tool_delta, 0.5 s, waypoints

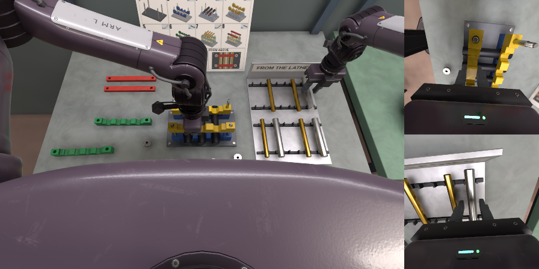R 424 622 439, 0 100 -1, 100 0 1, 35. L -26 558 247, 0 100 0, -1 0 100, 22. Base. Head 0 68. Camera 661, 0 93 37, 100 0 0

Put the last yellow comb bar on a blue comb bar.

R500500518500500500500 L500500543500500500478 B500500500
